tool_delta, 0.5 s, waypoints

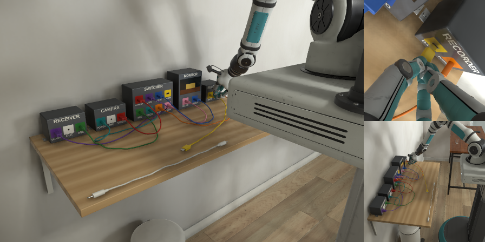R 167 363 1232, -35 77 53, 85 2 53, 2, tips 0 -8 149, 1 2 147, 3 10 152, -7 7 149, -10 -6 148. Base. Camera 1336, 0 38 93, 100 -1 0

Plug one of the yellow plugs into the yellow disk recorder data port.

R502504501506502502552t500534474i459511462m472455455r528464460l540517462 B500500500
